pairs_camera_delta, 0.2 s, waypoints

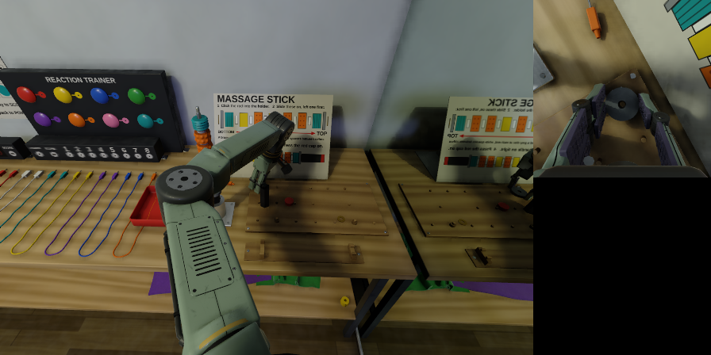R -25 18 888, -24 65 72, 53 -53 66, 42. Base. Head 11 42. Camera 626, 0 -75 -67

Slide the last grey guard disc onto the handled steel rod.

position x=+0 y=-19 z=-16 rotation rx=+0.1 ry=+0.0 rz=+0.0 grip=-4 | head pan=-0.1 tilt=+0.0
